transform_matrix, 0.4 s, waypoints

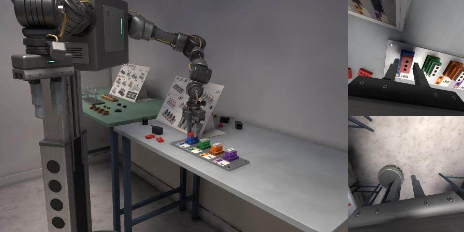R 201 -596 342, 0 1 -100, -44 -90 0, 28. L 442 180 58, 0 1 -100, 76 -66 0, 38. Base. Camera 570 -1163 503, -16 95 -26, 99 17 2
right matrix: 0.900 -0.436 -0.004 0.201 -0.436 -0.900 0.006 -0.596 -0.006 -0.004 -1.000 0.342; gripper: 0.028
left matrix: 0.655 0.756 0.000 0.442 0.756 -0.655 0.006 0.180 0.004 -0.004 -1.000 0.058; gripper: 0.038
base: 0.000 0.000 0.000

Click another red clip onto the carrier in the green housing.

left matrix: 0.655 0.755 0.000 0.435 0.755 -0.655 0.005 0.182 0.003 -0.004 -1.000 0.077; gripper: 0.046
